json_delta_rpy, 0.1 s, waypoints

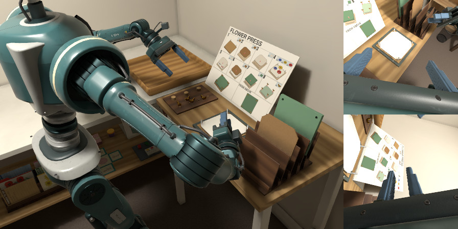R 425 -295 175, 70 71 8, -34 23 91, 23. L 460 -8 258, 25 -75 -61, -95 -32 -1, 110. Base. Camera -162 -833 793, 46 66 -60, 78 -62 -9

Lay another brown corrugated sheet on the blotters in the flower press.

{"right": {"position": {"x": 7.3, "y": -36.8, "z": 22.8}, "rotation": {"roll": -20.6, "pitch": -6.8, "yaw": 21.1}}, "left": {"position": {"x": -0.1, "y": 0.0, "z": -0.7}}, "base": {"forward": 0.3, "left": -0.1, "turn_left": 0.0}}
